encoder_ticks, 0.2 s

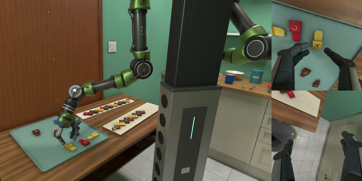R joints -8 -56 141 19 -85 30, 202 -178 244, 56 0 -83, 72 -49 48, 126, tips 0 -75 146, 12 74 147, -12 74 147. L joints 88 -13 89 -35 -50 -119, 45 546 50, 0 0 -100, -66 75 0, 39, tips 0 28 145, 12 -28 146, -12 -27 147. Torso joints 828. Base. Camera -775 474 570, 90 -30 -31, -30 -95 5
1958,1412,3657,2262,1078,2391,126,0,-75,146,12,74,147,-12,74,147,3046,1897,3057,1647,1482,689,39,0,28,145,12,-28,146,-12,-27,147,828,0,0,2048

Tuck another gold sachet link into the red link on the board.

1958,1412,3657,2262,1078,2391,126,0,-75,146,12,74,147,-12,74,147,3045,1915,2991,1622,1520,727,39,0,29,145,12,-28,146,-12,-28,147,828,0,0,2048
